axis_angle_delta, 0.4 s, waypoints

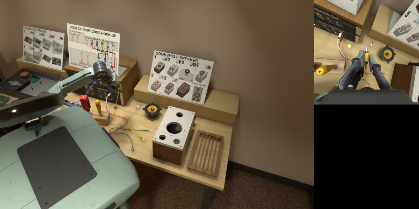R 459 -503 1080, 21 -46 -86, -65 -73 23, 11. Base. Camera -506 -9 1921, 56 -47 -68, -64 -76 1

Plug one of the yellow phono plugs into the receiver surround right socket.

position: 13.5 2.5 -9.2; rotation: 0.69 -0.17 -0.70 18.1; gripper: 0.0
base: 0.0 0.0 0.0
